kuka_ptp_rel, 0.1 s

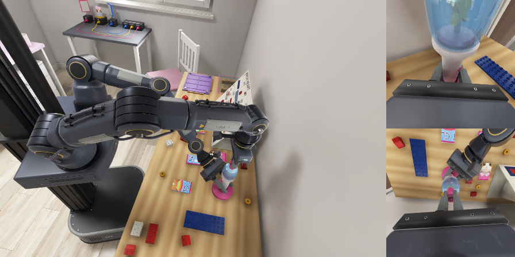R joints 10 53 12 53 -30 76 15, 631 -286 221, 0 0 -100, 17 99 0, 11. L joints -12 105 42 45 -11 -5 117, 639 -299 51, 53 -74 -41, -81 -58 0, 33. Torso joints 553. Base. Camera 368 -629 794, 18 67 -72, 98 -17 8

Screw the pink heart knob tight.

R: PTP_REL {A1 -0.71, A2 -0.10, A3 -1.99, A4 -0.08, A5 2.05, A6 -0.30, A7 10.35}
R: GRIP(0.0)
L: GRIP(0.0)
